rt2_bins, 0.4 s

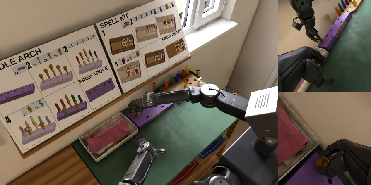R 668 78 63, 4 -2 -100, 98 17 4, 19, tips 13 22 104, 20 52 105, 5 56 105, -9 36 47, -18 35 43. L 467 187 69, 15 -8 -99, -87 45 -17, 38, tips 13 -14 105, 18 -64 105, 3 -64 105, -10 -65 102, -23 -67 92. Base. Camera 19 597 1091, 53 -45 -72, -65 -76 0

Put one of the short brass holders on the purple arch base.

0 128 128 123 128 128 128 244 128 128 128 128 128 128 128 128 128 128 128 128 128 128 128 128 128 128 128 128 128 136 128 128 128 128 128 128 128 128 128 128 128 128 128 128 128 128 128 128
